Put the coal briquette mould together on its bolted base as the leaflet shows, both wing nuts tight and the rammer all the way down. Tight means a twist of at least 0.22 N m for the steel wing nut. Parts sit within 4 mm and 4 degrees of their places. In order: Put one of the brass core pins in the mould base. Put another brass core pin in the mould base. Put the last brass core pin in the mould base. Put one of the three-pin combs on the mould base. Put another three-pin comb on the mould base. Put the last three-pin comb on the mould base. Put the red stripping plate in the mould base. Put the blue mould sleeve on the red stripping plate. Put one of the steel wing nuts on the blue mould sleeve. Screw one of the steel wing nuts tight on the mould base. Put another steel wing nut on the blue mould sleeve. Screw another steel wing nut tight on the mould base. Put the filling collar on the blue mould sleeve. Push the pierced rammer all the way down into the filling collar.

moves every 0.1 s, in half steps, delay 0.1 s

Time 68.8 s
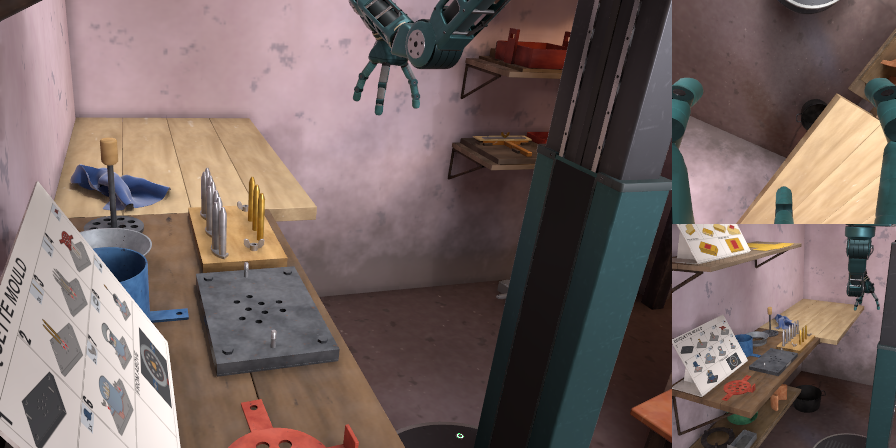C522 R536568612500600500405500469148t500416653i573542653m427542653e551526551

hold
R487500485500484500500t500506500i495497500m505497500
R467498462500460500500t500512500i490494500m510494500
R445500439500440500500t500511500i490494500m510494500
R430500422500428500500t500508500i491495500m509495500
R423502416500424500500t500506500i491495500m509495500
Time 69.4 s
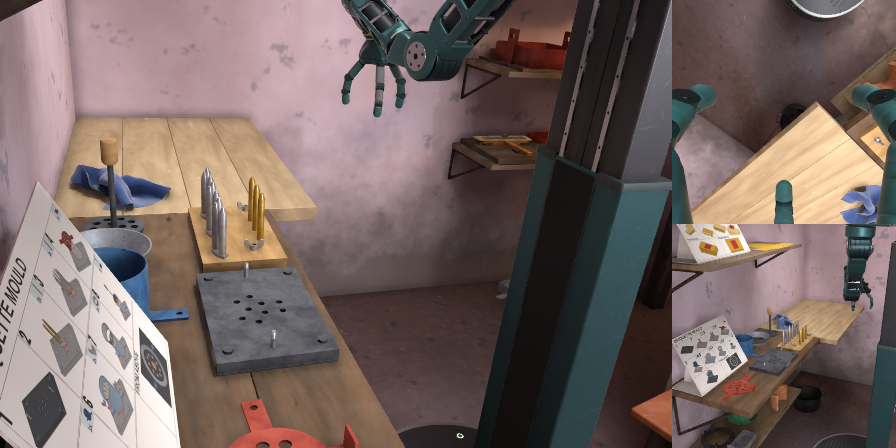C522 R523568599500600500429500430122t500430653i560534653m440534653e550533540

R424502414500426500500t500505500i491495500m509495500
R430502414500428500500t500506500i491495500m509495500
R434502412499428501500t500507500i491495500m509495500
R439502406499430501500t500508500i490494500m510494500
R448502400499432501500t500508500i490494500m510494500
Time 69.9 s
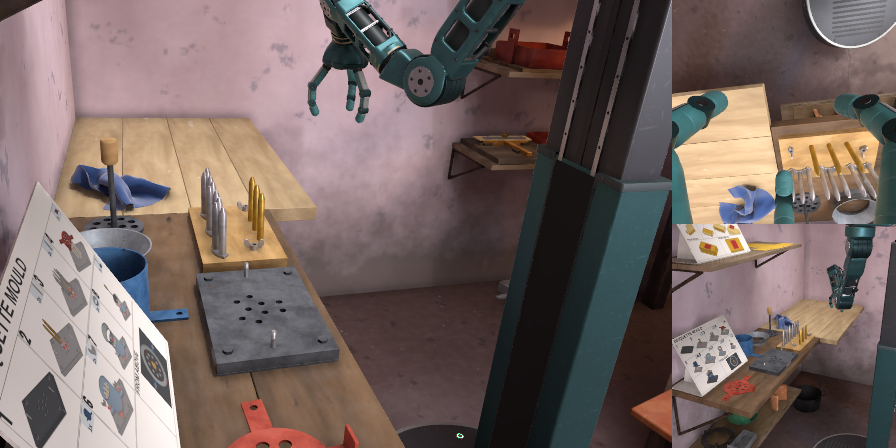C522 R507568578500600500480500402096t500440653i547527653m453527653e550540524

R456502394499432501500t500508500i490494500m510494500
R466502393499434501500t500508500i490494500m510494500
R475504391499436501500t500508500i489494500m511494500
R484504387499438501500t500510500i489494500m511494500
R494504386499440501500t500512500i489493500m511493500
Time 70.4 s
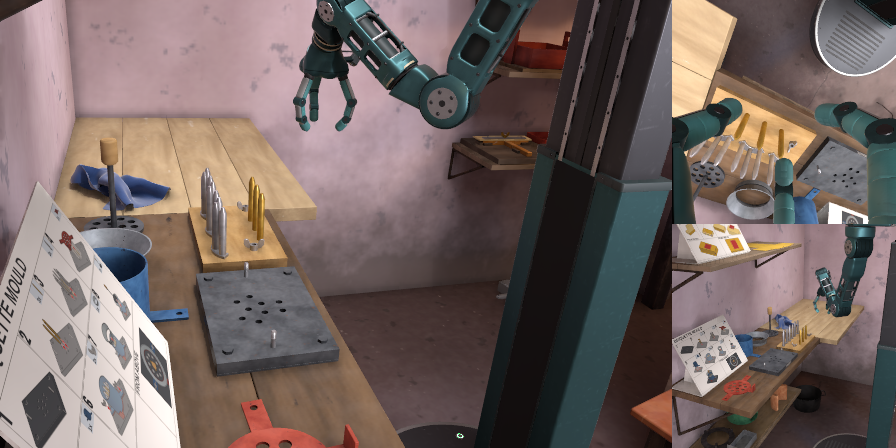C522 R498569549500600501539501408063t500453653i531518653m469518653e557546510

R501504387499442499500t500512500i489493500m511493500
R508504388499444499500t500513499i494497499m506497499
R511504388497444500500t500513499i494497499m506497499
R518504389497444500500t500513500
R522506390497446500500t500503499i494496498m506496498
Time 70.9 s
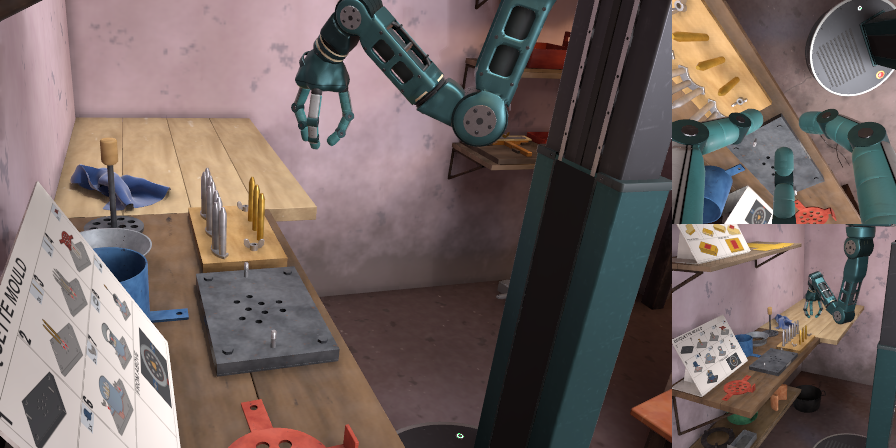C522 R500570519500600501580500440031t500474652i520511652m480511652e568549501

R529508391497448500500t500512495i481489491m519489491
R535508391497448500500t500502500i500500501m500500501
R541508393499448499500t500509498i493496497m507496497
R545510398499448499500t500496502i509505504m491505504
R552512401497448500500t500498502
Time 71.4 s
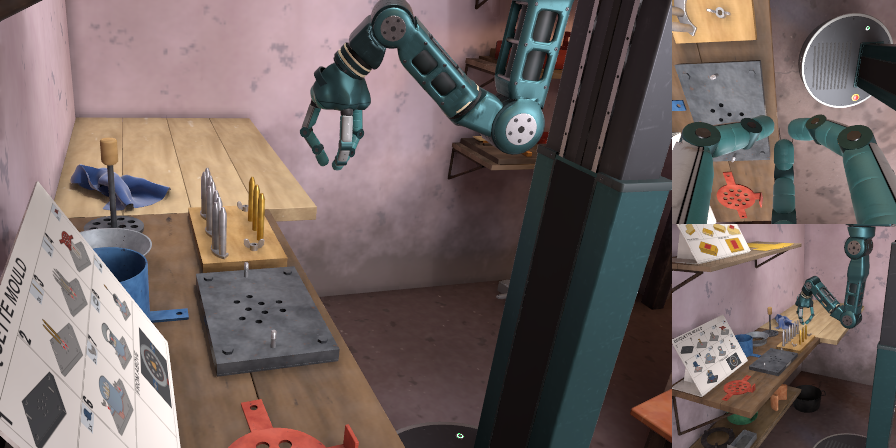C522 R511572489500600501599500489017t500480651i513508650m487508650e581550500

R559514403496450499500
R564514407499452499500
R568514411499452499500
R571514413499452499500
R576514417497454497500
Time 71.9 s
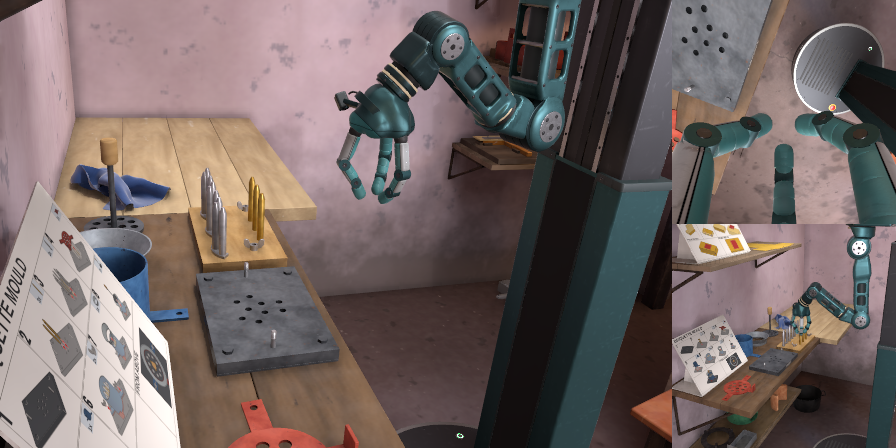C522 R526575467499600501595500530025t500479653i518510652m482510652e589549506

R579516420497454497500
R580516421497454497500
R582516423499454499500
R584516423499454499500
R586516424497454497500
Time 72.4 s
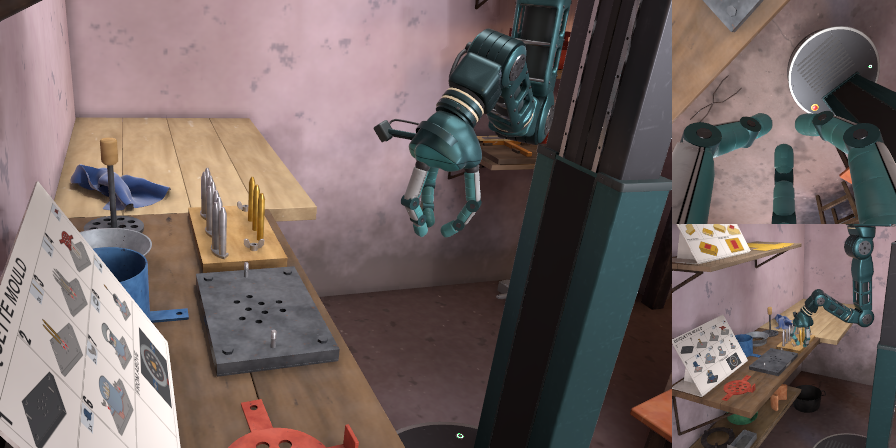C522 R547579446499600501574500567025t500479653i518510652m482510652e586549512

R586516427498456496500
R589516430500456497500
R592514429499456499500
R592514432499456499500
R591514437500456497500
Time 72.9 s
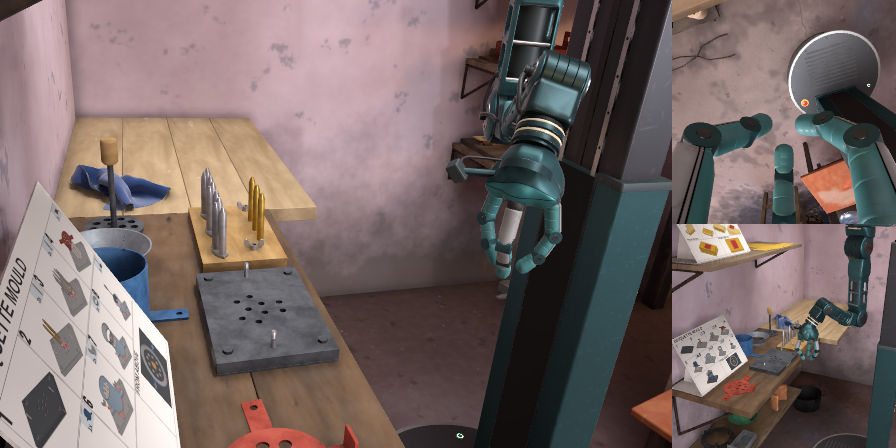C522 R573583426499600500537500593025t500479653i518510652m482510652e581550505

R576516447500462497500
R552518464500474497500
R530516479499486499500
hold
hold
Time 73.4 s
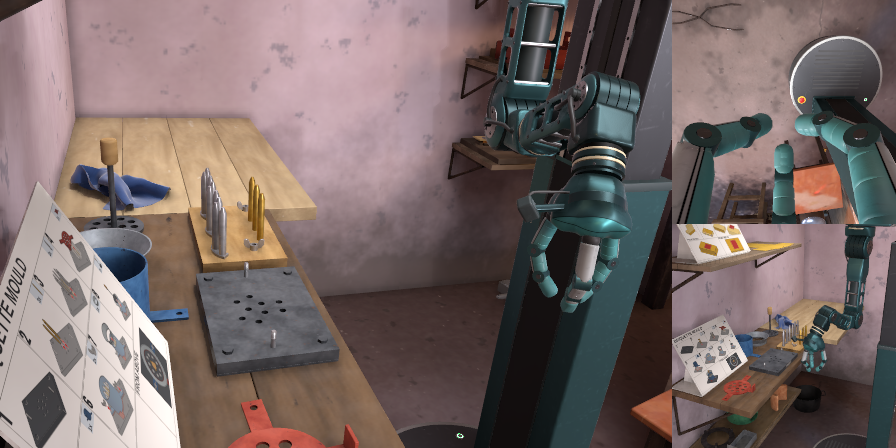C522 R583586419499600500521500598025t500479653i518510652m482510652e581550499

hold
hold
B500500495
B500500482
B500500463
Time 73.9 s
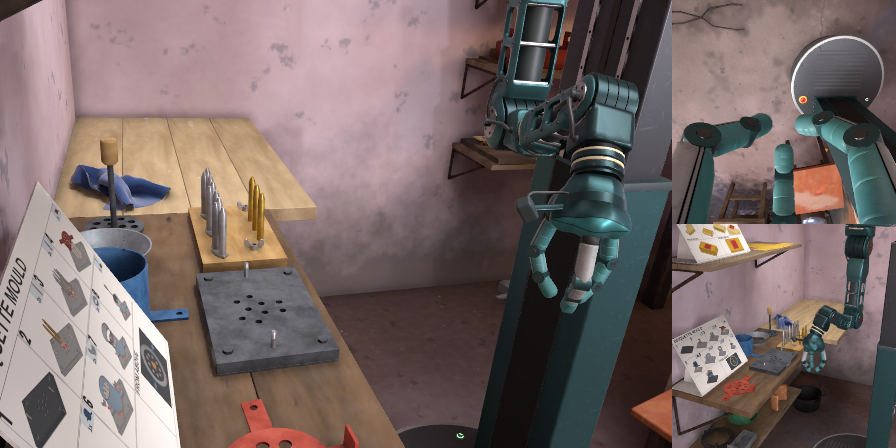C522 R581586420499600500523500597025t500479653i518510652m482510652e581550499

R499500501 B500500447
B500500437
B500500433
B500500436
R500500500 B500500444
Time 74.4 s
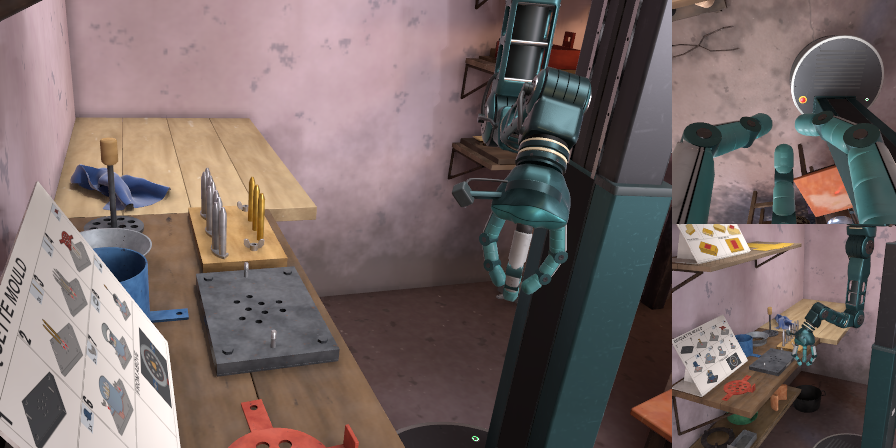C522 R561586427500600500545500589025t500479653i518510652m482510652e580550504

B500500457
B500500473
B500500488
R501500499 B502500493
B504500487
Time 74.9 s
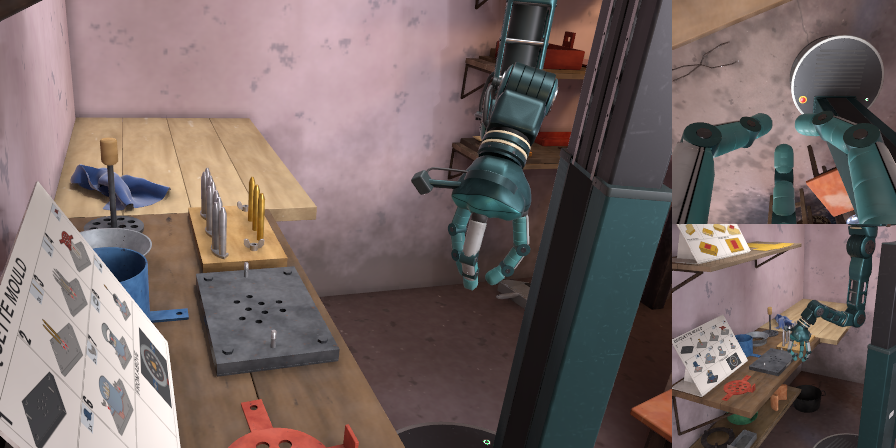C522 R555586430499600500552500585025t500479653i518510652m482510652e579550506

B507500476
B509500465
R496500502 B511500456
B513499448
B516499442
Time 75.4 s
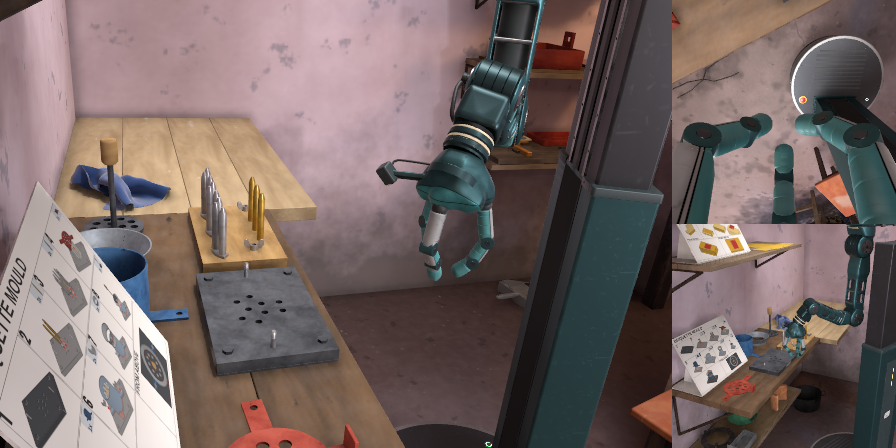C522 R540586437500600500563500578025t500479653i518510652m482510652e574550509

B518499436
R499500501 B519499430
B520499424
B521498420
B521498417
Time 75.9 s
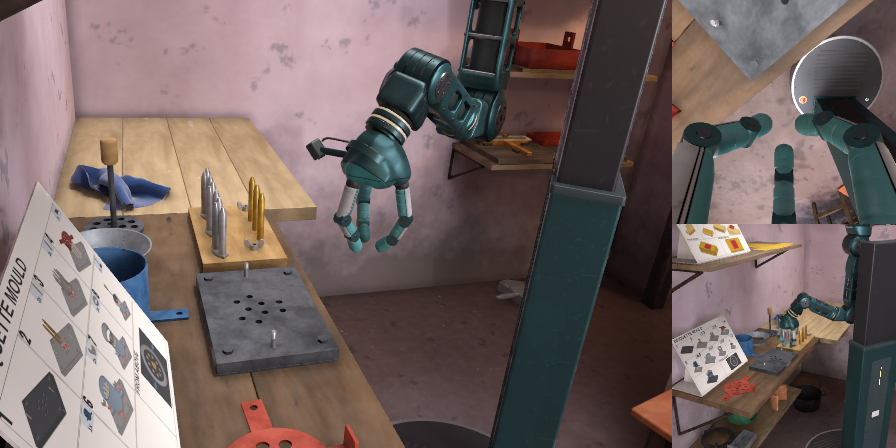C522 R512586459500600500583500556025t500479653i518510652m482510652e566550516

B522498416
B522498417
B522498417
B522498418
B521498421
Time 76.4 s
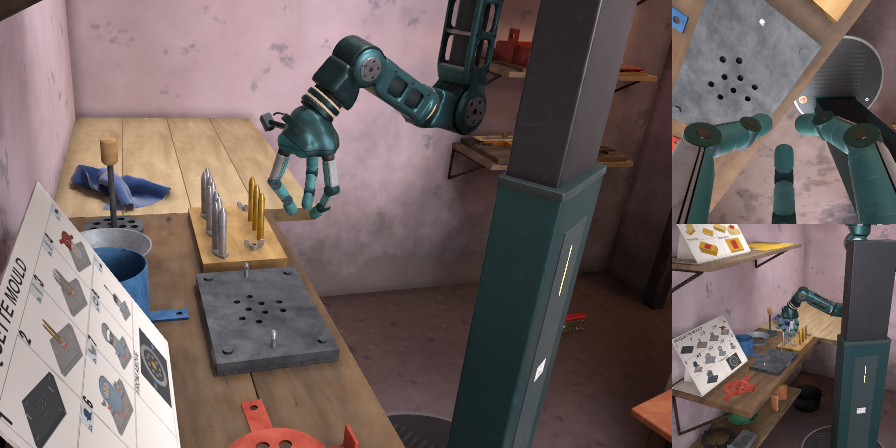C522 R490586489500600500596500529025t500479653i518510652m482510652e559550528

B520498425
B519498429
B517499436
B515499443
B514499448
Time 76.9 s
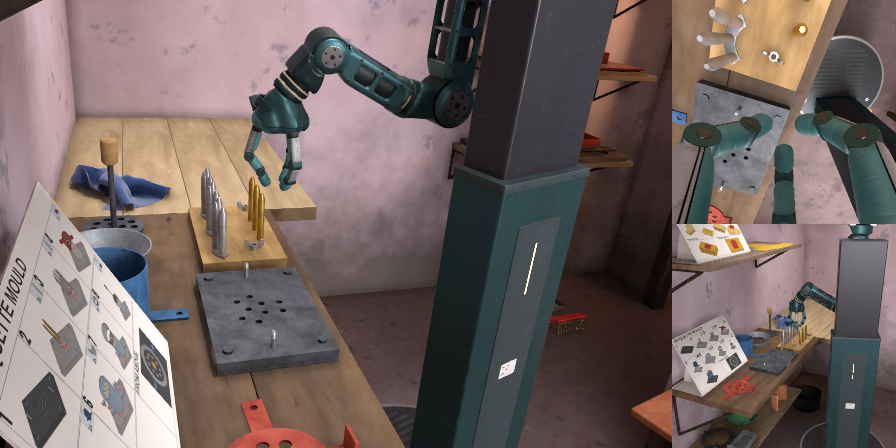C522 R480586517500600500600500505025t500479653i518510652m482510652e557550539

B512499455
B509499465
B506499474
B504499483
R501500496500500500500
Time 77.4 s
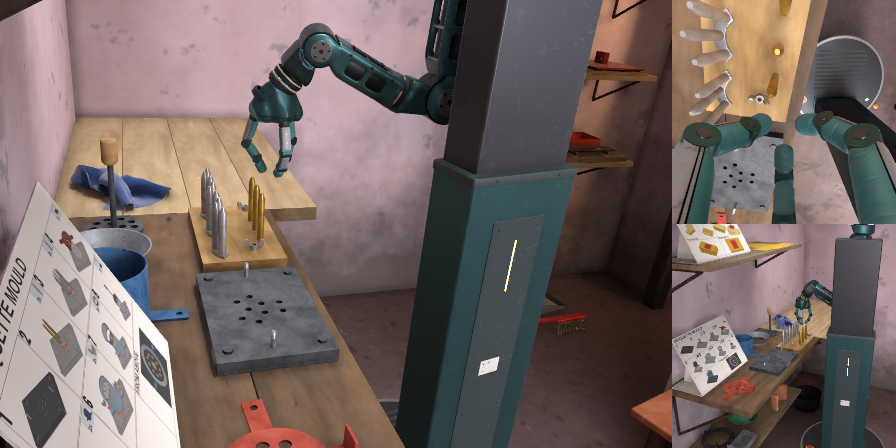C522 R478586530500600500600500495025t500479653i518510652m482510652e556550544

hold
hold
hold
hold
R489518503 B500500500
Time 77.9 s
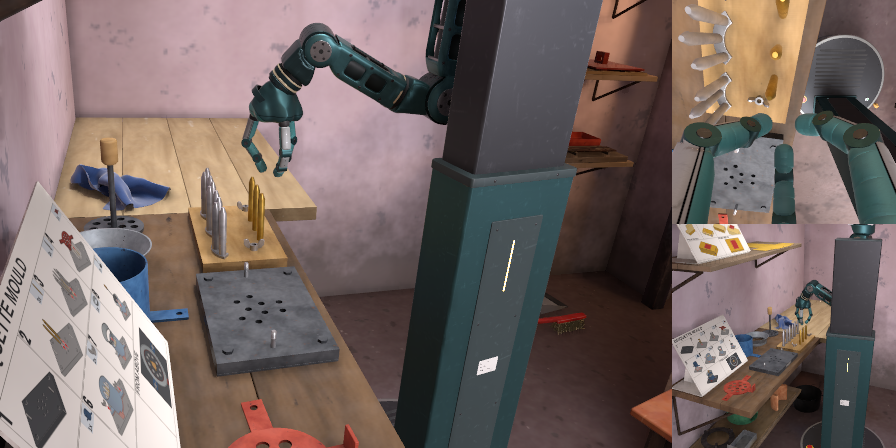C522 R478586529500600500600500495025t500479653i518510652m482510652e556550544

R476534505
R473538505
R475530504
R486518503
R496506502
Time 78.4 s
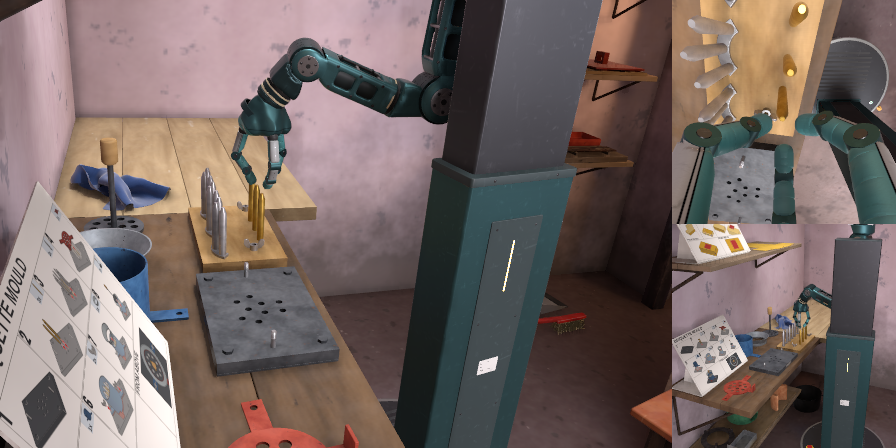C522 R473594530500600500600500495025t500479653i518510652m482510652e553550543

hold
hold
hold
R499516499t500503500i498499500m502499500
R499534499t500505500i496498500m504498500
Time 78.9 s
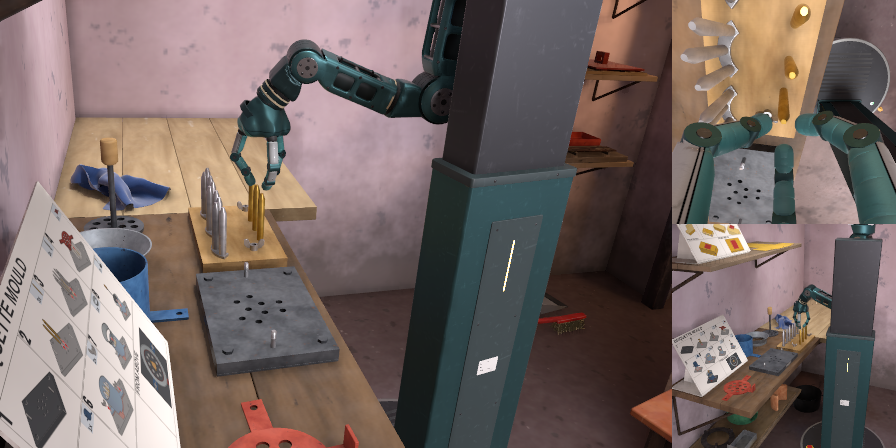C522 R473596530500600500600500495023t500481653i517510652m483510652e554550543

R501542499t500505500
R503538500t500505500i496498500m504498500
R501528501t500505500i496498500m504498500
R500516500t500505500i496498500m504498500
Ri496498500m504498500
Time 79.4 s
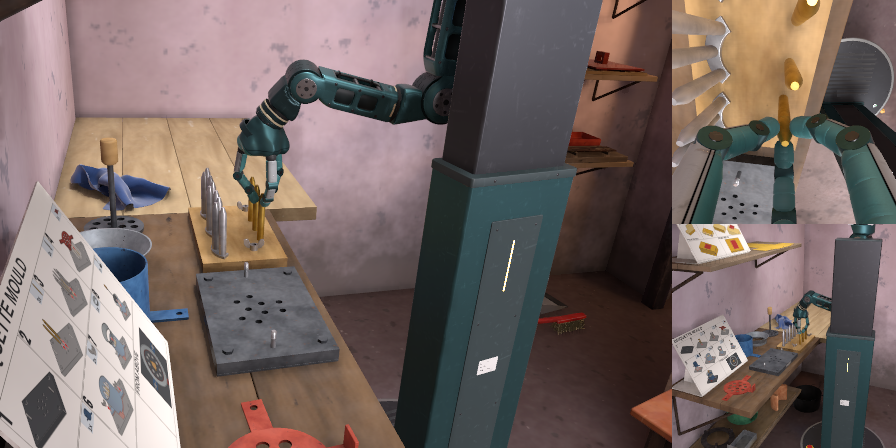C522 R473603530500600500600500495011t500487653i513507653m487507653e555550544

Rt500503498i496498498m504498498
Rt500508495i490494493m510494493
Rt500513493i484491490m516491490
Ri484491490m516491490
hold
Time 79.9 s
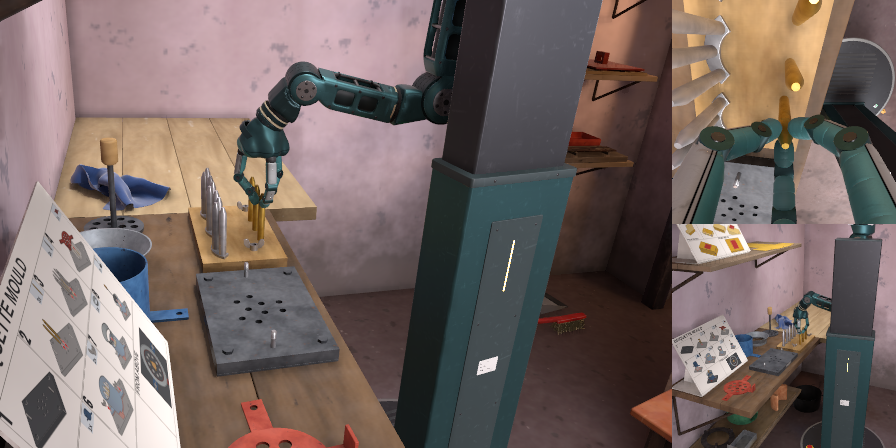C522 R473604530500600500600500495008t500489652i511507652m489506652e555550544

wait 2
R500470500
R501440499
R509420490
R519420474499502499500
R523450440499506499500
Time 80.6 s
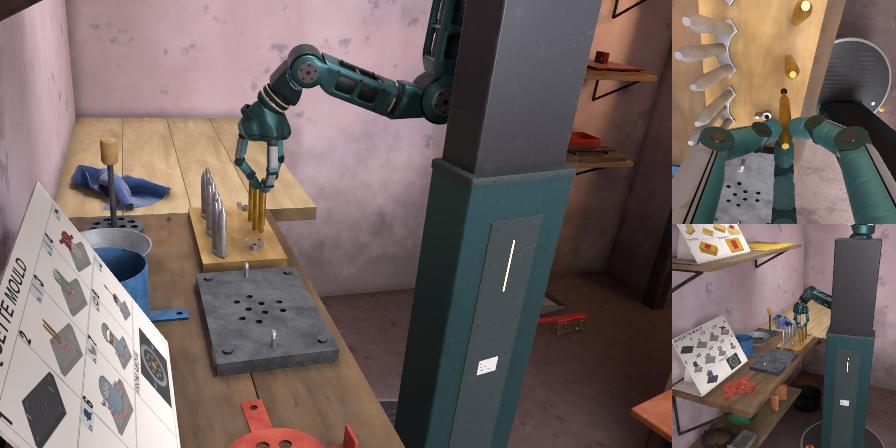C522 R474591529500600500600500495008t500489652i511507652m489506652e554550543

R523486407500506500500
R516504390500506500500
R512504386500508500500
R511504385499508499500
R509504386499508499500
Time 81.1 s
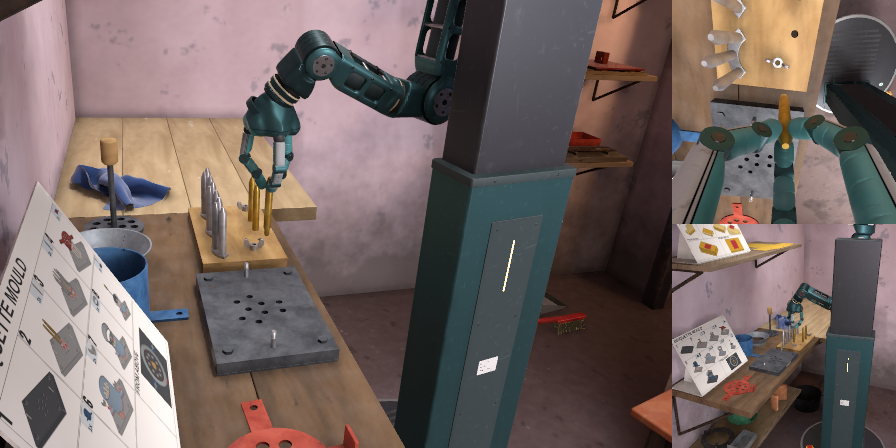C522 R479588500500600500599500488008t500489652i511507652m489506652e547549537

R511504388499508499500
R512502386500508500500
R512496386500508500500
R511494388497506500500
R510508403497506500500
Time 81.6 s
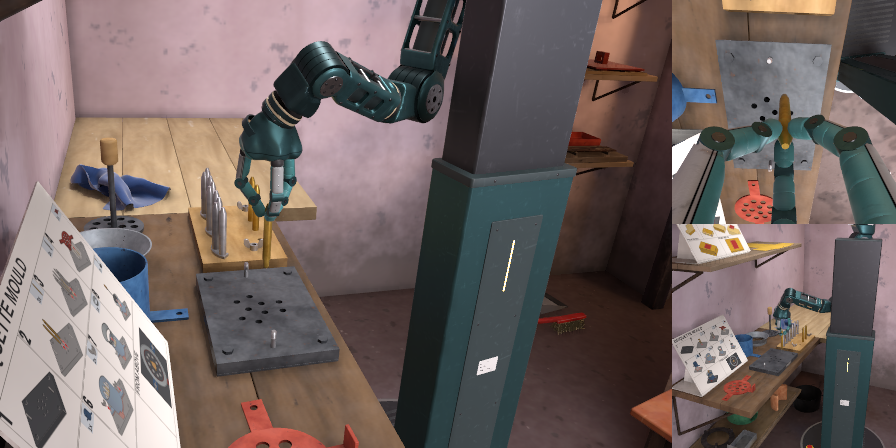C522 R481589471500600500598500481008t500489652i511507652m489506652e538544519

R508524423
R505538459500502500500
R502542486
R501528501
R500510503
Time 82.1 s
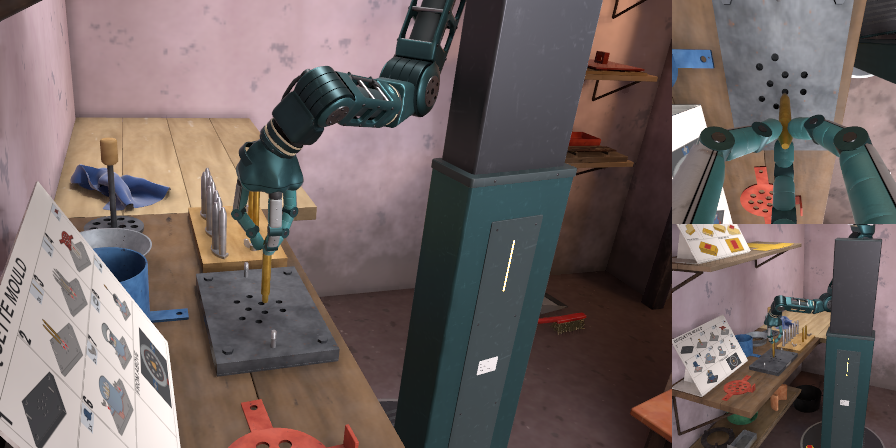C522 R482597460500600500598500479008t500489652i511507652m489506652e536541511

hold
hold
hold
R500502500
R500506500
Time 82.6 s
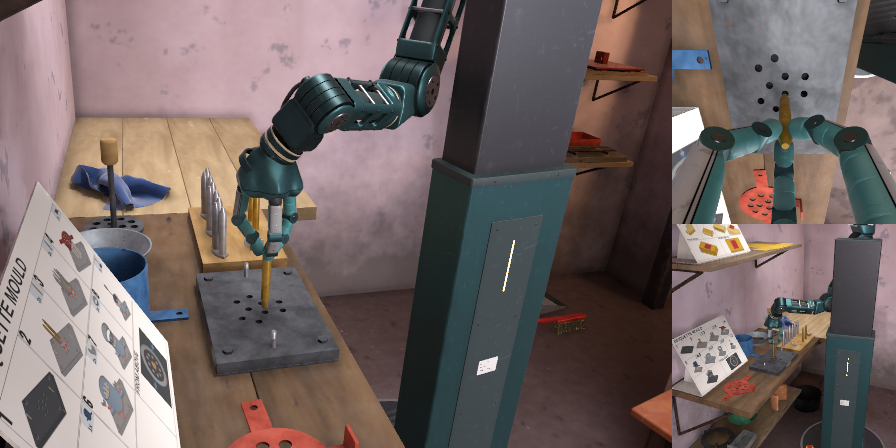C522 R482597460499600500598500479008t500489652i511507652m489506652e536541512

R500510500
R500510500
R500510500
R500508500
R500508500
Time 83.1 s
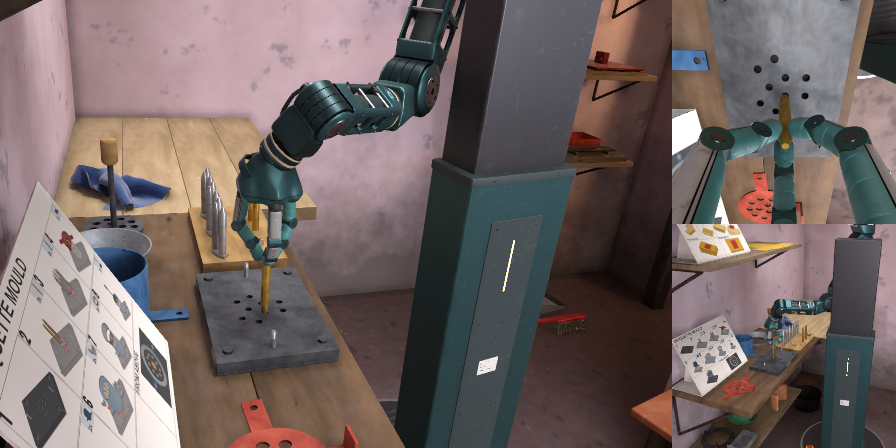C522 R482600460500600500598500479008t500489652i511507652m489506652e536541512

R500510500
R500510500t500511494i484492490m516492491
R500508500i484492490m516492491
R501508501m516492491
R501510501i484492491m516492491
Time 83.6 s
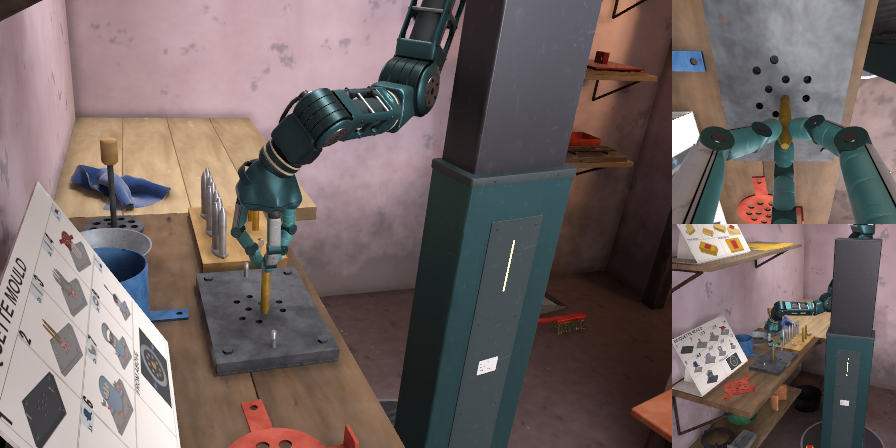C522 R482603460500600500598500479008t500489652i511506652m489506652e536541512

Ri484492491m516492491
Ri484492491m516493491
Ri484492491m516493491
Ri484492491m516493491
R500502500t500509495i488494493m512494493
R500504500t500503499i496498498m504498498
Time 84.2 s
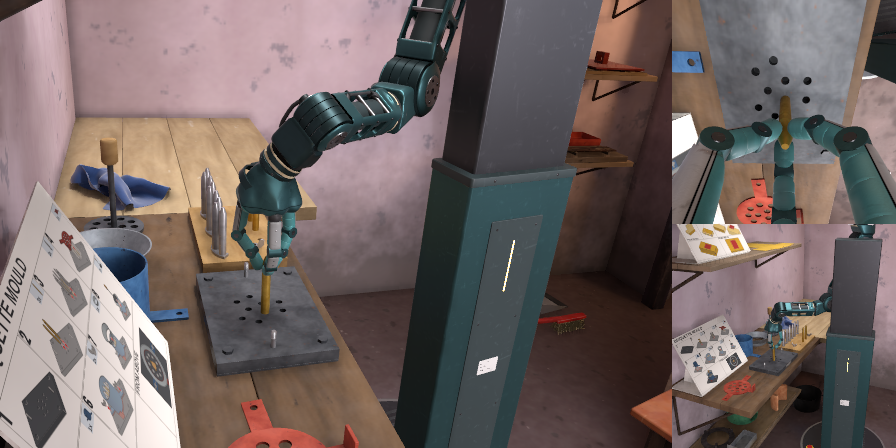C522 R482603460499600500598501479010t500488652i512507652m488507652e536541512

Rt500499500i501500500m499500500
Rt500499500
R500498500t500498500i501501500m499501500
R500470500t500498500i502501500m498501500
R499440504t500493500i505503500m495503500
R497420524i505503500m495503500
R495416550t500495500
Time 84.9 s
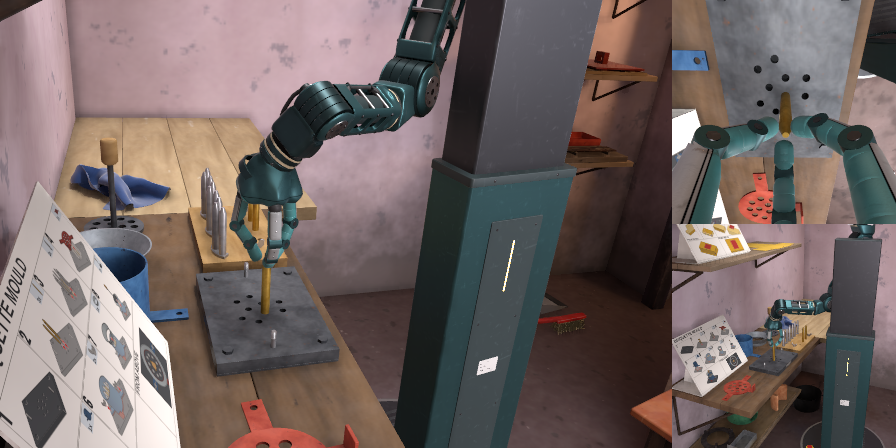C522 R482596461499600500598501479020t500482652i516509652m484509652e536542513

R492438582
R489466604
R487488615
R487498615
R488510614501500499500
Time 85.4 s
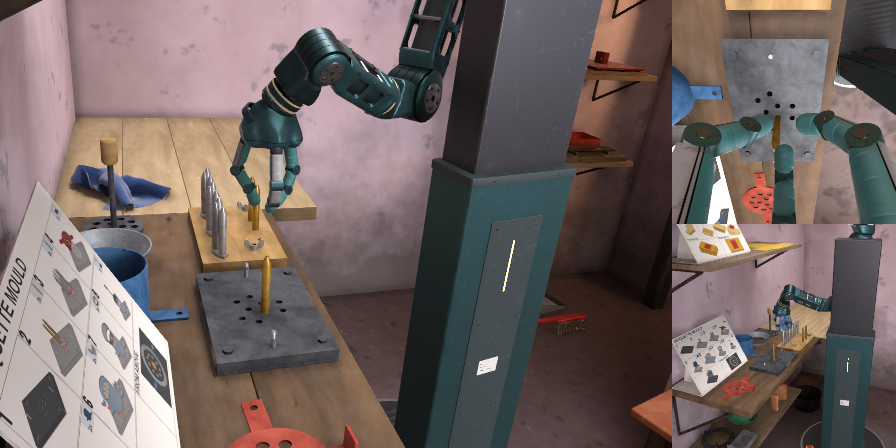C522 R480584488500600499598500479026t500479652i519511652m482511652e542547529

R487520612
R485528611
R485532608
R482530608
R479526611
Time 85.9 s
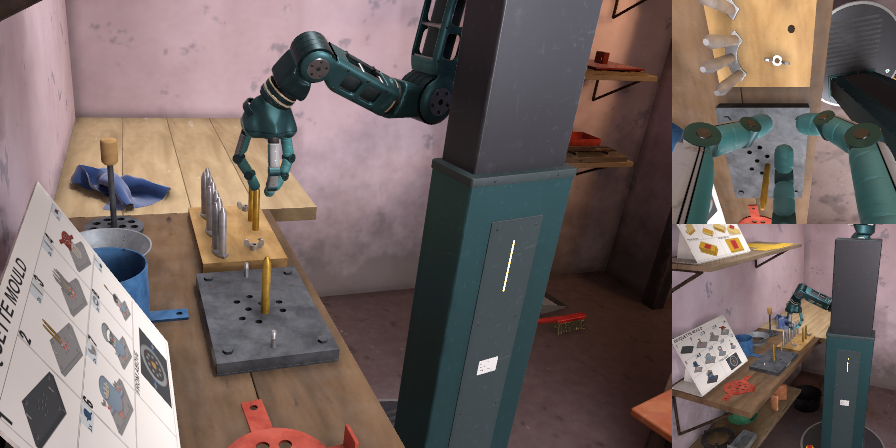C522 R476590514500600499598499479026t500479652i519511652m482511652e551550541

R474516609
R471510603
R473506583
R480506560
R490502532
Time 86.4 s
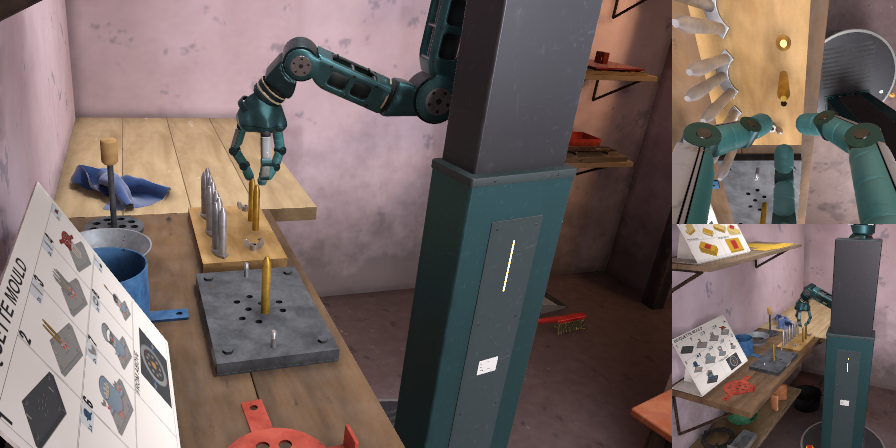C522 R470594541500600499598500479026t500479652i519511652m482511652e551550544

R498500511
hold
hold
R499518499t500505500i496498500m504498500
R499534499
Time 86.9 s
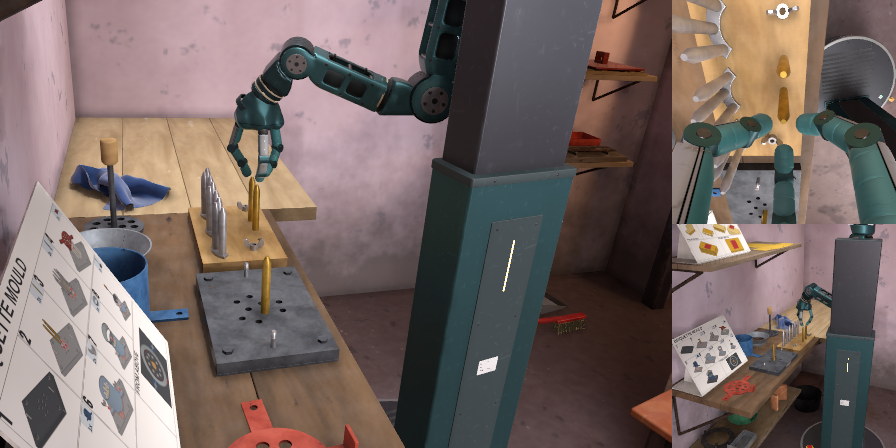C522 R469594542500600500598500479026t500479652i518511652m482510652e551550544

R500542500t500505500i496498500m504498500
R500538500t500505500i496498500m504498500
R500526500t500505500i496498500m504498500
R500514500t500505500i496498500m504498500
Rt500501500i499499500m501500500
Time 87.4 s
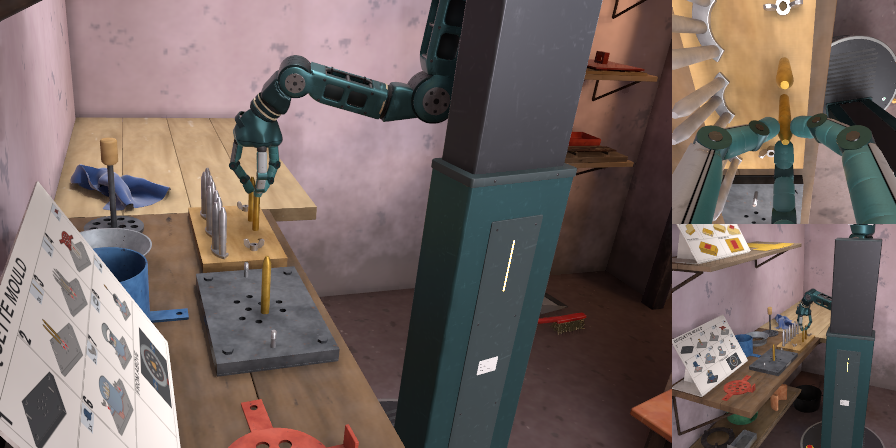C522 R469603542500600500598500479011t500488653i513508653m487507653e552550544

Rt500504497i493496496m507496496
Rt500509495i487492492m513493492
Rt500512493i483491489m516491489
R500500500t500511494i484491490m516491490
hold
